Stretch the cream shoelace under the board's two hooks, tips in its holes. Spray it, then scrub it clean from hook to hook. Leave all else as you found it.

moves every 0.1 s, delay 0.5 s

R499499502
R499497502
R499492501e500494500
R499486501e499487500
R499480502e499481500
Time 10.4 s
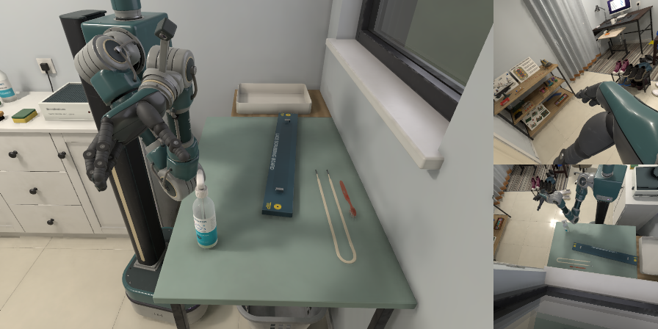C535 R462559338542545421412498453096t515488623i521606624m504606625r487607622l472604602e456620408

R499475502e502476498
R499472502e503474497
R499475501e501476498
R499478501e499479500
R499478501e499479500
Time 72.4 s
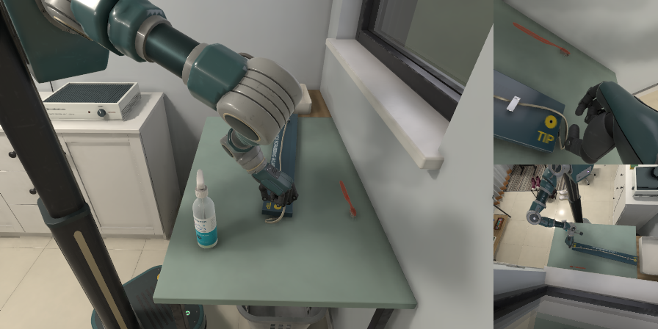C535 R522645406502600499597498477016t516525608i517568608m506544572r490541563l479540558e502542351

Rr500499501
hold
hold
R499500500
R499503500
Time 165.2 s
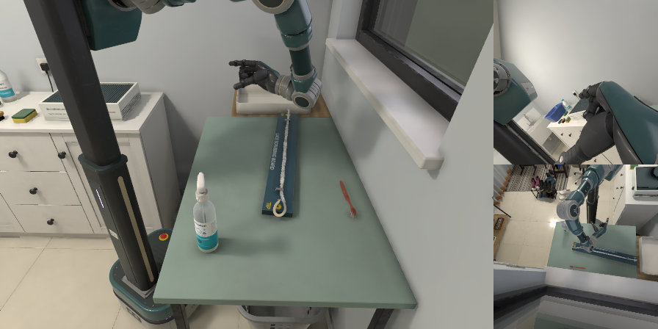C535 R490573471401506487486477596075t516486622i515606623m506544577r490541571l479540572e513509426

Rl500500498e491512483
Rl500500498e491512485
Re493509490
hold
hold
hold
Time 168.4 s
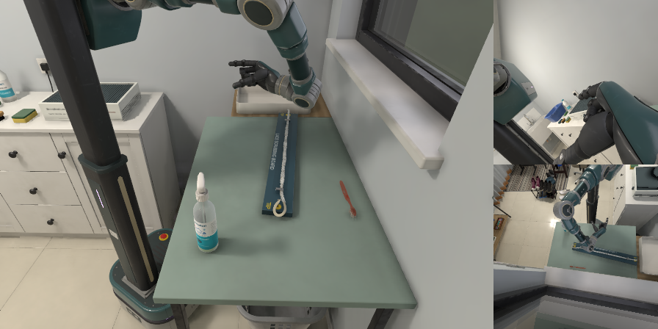C535 R490573471401507488486478597070t515488623i515604624m506543575r490540566l479539560e508515417

R524517486490512490500t500512483i501490494e492503486
R523518486489512490500t501510486i501491499
R523517486489513490500t501511492i501495500e493500489
R522517486489513490500t501510498i500497500
R523516487490512490500t500504499i501494498m500500499r500500499l500500499e494500491
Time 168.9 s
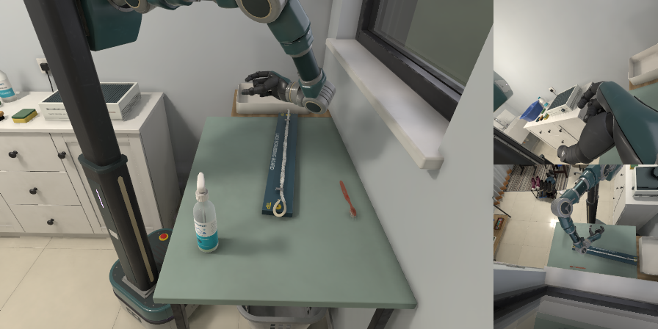C535 R502582464402521506505496600035t516510617i516576608m506543575r490540566l479539560e506512414

R522517486489512490500t500498500i500499500l501500500
R523517488489512490500t500501500
R522517487489513490500i500501501
R523516487489513490500t501508498i501494497m500500498r500500498l500500499
R522516487489512490500t501502500i500501500m500500501r500500501l500499500
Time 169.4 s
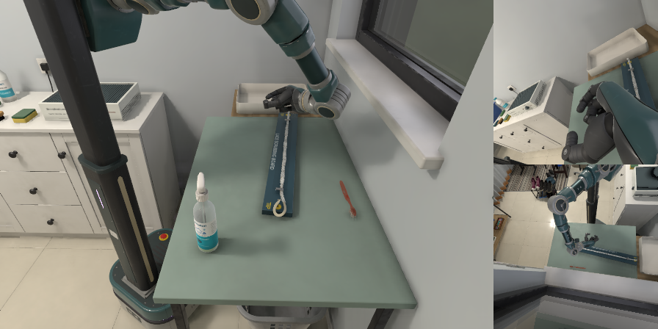C535 R514591458410538520526511596018t517523607i517568607m506543574r490540566l479539559e502511408

R522517488489512490500m500500501r500500501
R523517488489513490500l500500501
R523517488489513490500
R522517488489512490500
R521517488489512490500
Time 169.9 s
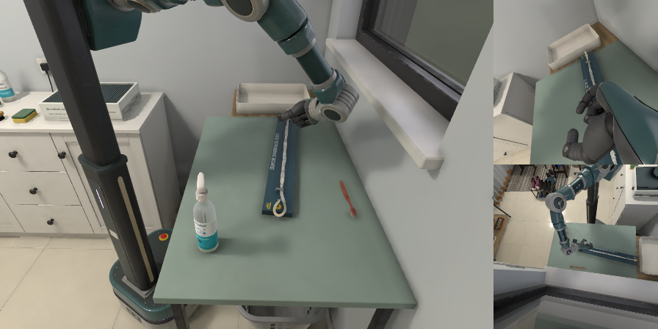C535 R527601452423557530549523584012t517527606i518564606m506543573r490540565l479539559e500509406

R522517488489513490500
R522517489489513490500
R522517489489512490500e501506500
R522517489489512490500
R522517490489512489500
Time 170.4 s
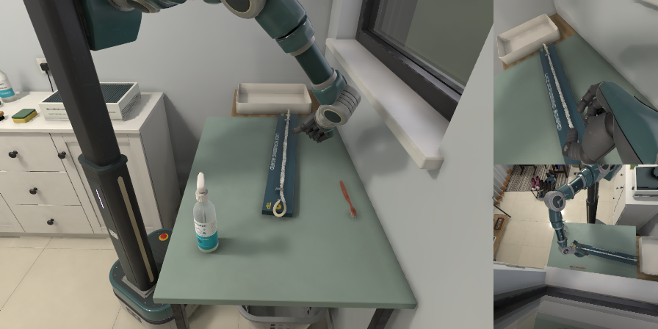C535 R540611445441574532570527566016t518525607i517569608m506543574r490540566l479539560e499508405

R521518489489513490500
R522518489489513490500
R523517489489513490500
R522517490489512490500
R522518490489512490500
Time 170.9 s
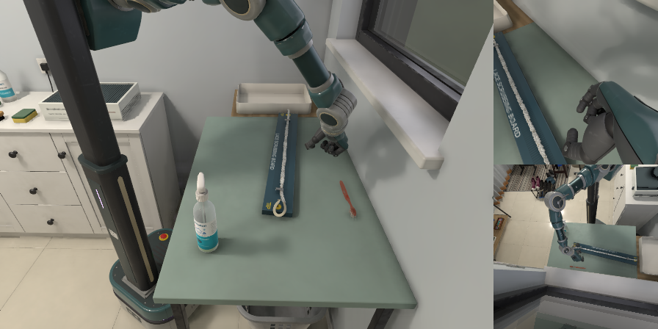C535 R553620439462588528587524543016t518525607i517569608m506543574r490540566l479539560e500509405

R522518491489512490500
R518514492490511492500
R514510494492509494500
R513509494493507494500
R513508495494507493500e513510521
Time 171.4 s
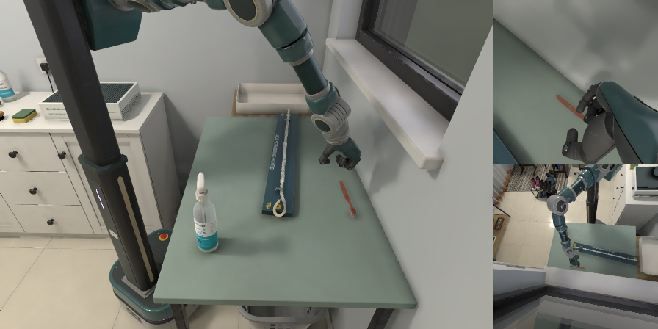C535 R566631432483597516597514518016t517525607i517569608m506543574r490540566l479539560e503514410

R512509494494507494500
R510507497495506495500
hold
hold
hold
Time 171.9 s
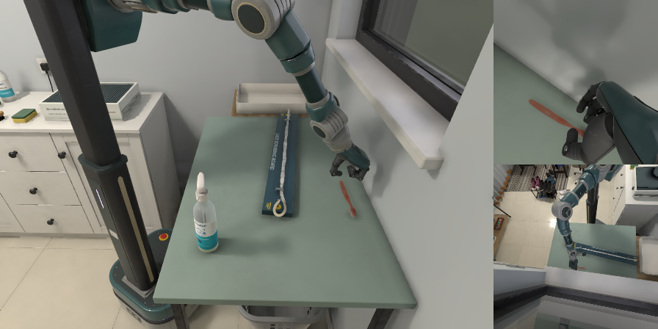C535 R575637428495600504600505501016t517525607i517569608m506543574r490540566l479539560e507520414

hold
hold
hold
R499496502
hold
